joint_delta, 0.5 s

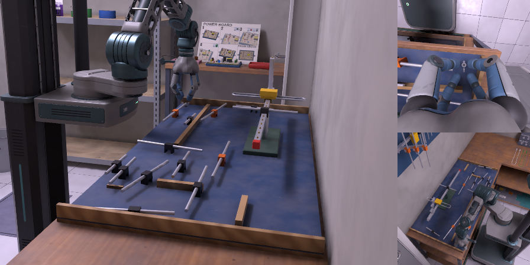R joints 24 -101 31 100 0 49 28, 299 331 57, 0 0 -100, 64 77 0, 30, tips 0 -25 157, 25 0 157, 0 24 158, -25 0 157. Torso joints 583. Base. Camera 696 -1388 445, -18 94 -29, 98 20 3

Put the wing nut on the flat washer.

R498503532507500460499501t500500500i500500500m500500500r500500500 B500500500
